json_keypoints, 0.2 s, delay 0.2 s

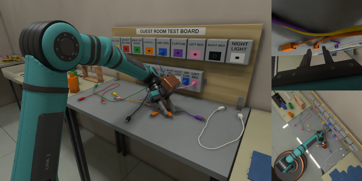R 703 130 25, -3 -78 -62, 100 -4 0, 36. Camera 208 -393 446, 47 79 -39, 85 -53 -5
{"arm": {"points": [707.1, 223.7, 99.7, 675.1, 130.9, 25.3, 730.9, 128.4, 25.4]}}

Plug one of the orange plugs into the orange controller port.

{"arm": {"points": [707.9, 223.2, 90.6, 675.7, 130.5, 16.1, 731.6, 127.8, 16.3]}}
